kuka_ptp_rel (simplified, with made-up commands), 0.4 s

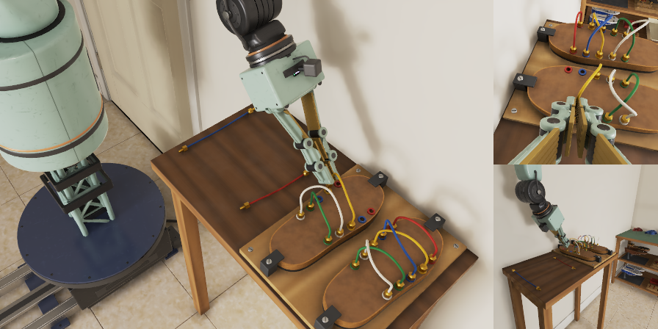R joints 61 44 134 26 -38 -1, 307 -687 86, 4 -63 -78, -100 -7 0, 3. Torso joints 156. Base. Camera -177 -1022 760, 42 50 -75, 76 -65 0

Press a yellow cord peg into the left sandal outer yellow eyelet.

PTP_REL {A1 -0.02, A2 0.96, A3 -0.13, A4 -0.43, A5 -0.76, A6 0.58}
GRIP(0.3)
